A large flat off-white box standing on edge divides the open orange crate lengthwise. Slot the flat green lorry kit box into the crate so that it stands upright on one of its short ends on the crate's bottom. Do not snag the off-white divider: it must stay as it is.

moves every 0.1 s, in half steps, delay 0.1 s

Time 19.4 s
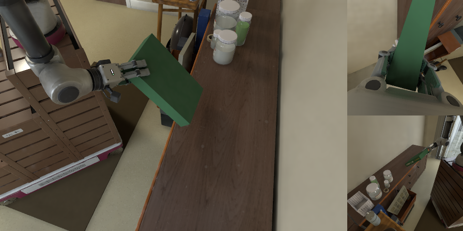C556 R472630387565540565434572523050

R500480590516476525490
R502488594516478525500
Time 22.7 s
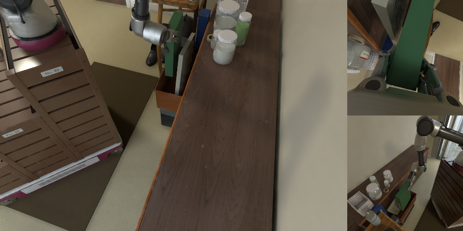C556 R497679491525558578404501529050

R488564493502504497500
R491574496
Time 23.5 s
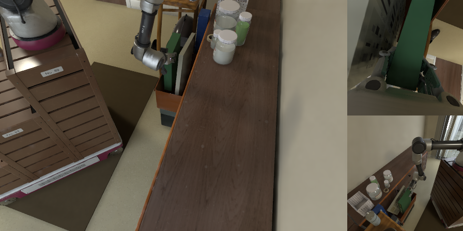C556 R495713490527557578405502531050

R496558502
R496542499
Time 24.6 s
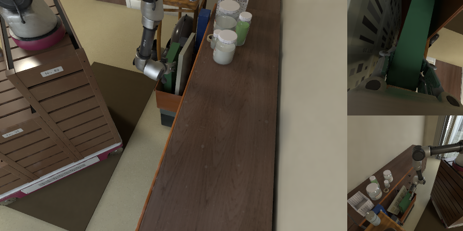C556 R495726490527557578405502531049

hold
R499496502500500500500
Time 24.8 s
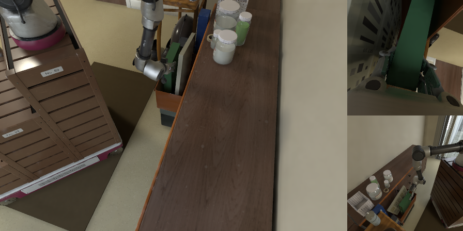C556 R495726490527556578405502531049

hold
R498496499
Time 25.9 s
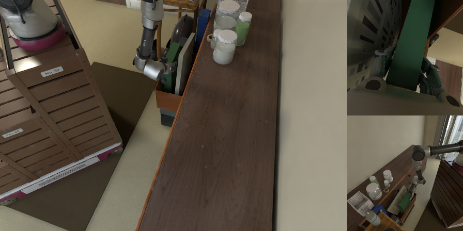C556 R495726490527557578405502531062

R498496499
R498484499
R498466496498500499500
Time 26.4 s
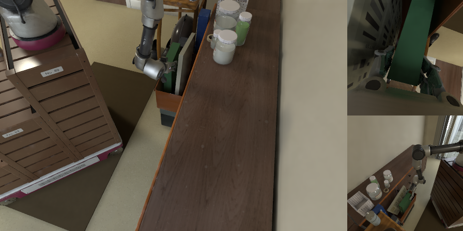C556 R494722490527557578405502531062

R496396489
R496390489
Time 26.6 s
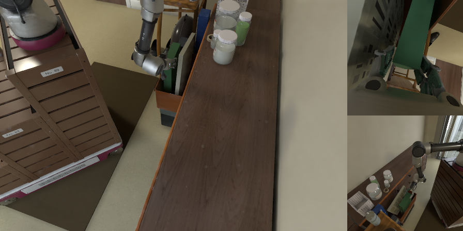C556 R494712489527557577405503531062

R495388486
R495386486
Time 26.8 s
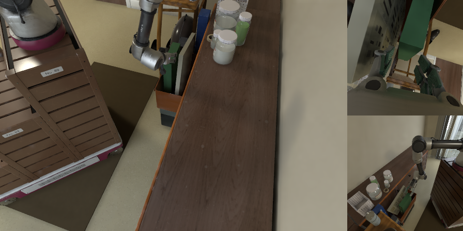C556 R494701487527557577405503532062

R497388488
R496392489502500501540
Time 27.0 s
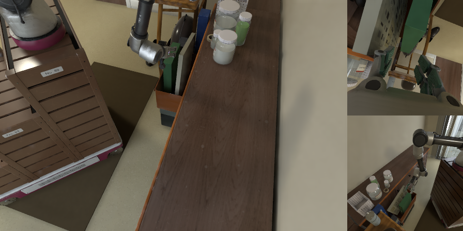C556 R493693486527557577405503532062

R496410492502500501540
R495430494500498500540
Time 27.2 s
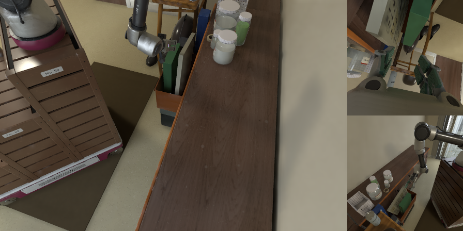C556 R493680485527557577405502532062

R498460496500498500540
R498482499500500500540
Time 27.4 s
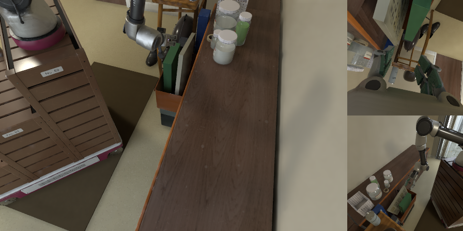C556 R493674484527557577405502531080

R499496502503500500520
hold
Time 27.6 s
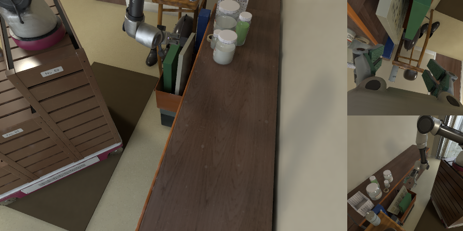C556 R493673484527557577405502532102

hold
R498496499
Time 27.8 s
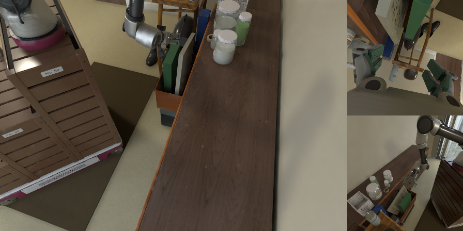C556 R493673484527557578405502531111

hold
hold
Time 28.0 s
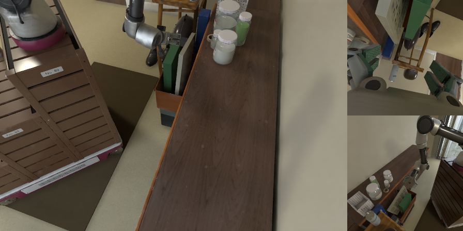C556 R493673484527556578405502531112

hold
hold
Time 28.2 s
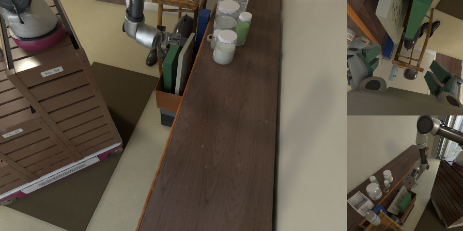C556 R493673484527556578405502531112

hold
hold
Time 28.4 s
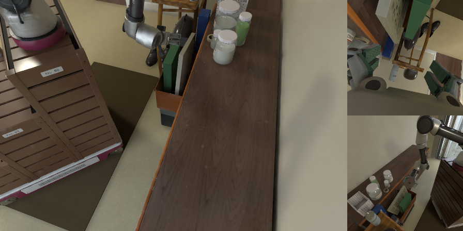C556 R493673484527556578405502531112

hold
hold
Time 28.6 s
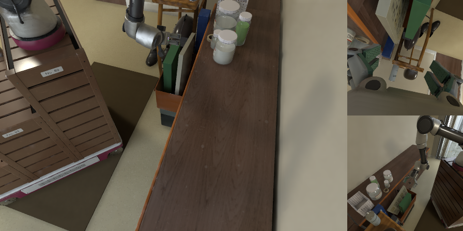C556 R493673484527556578405502531112

hold
hold
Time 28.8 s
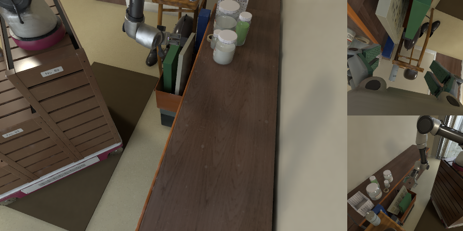C556 R493673484527556578405502531112

done
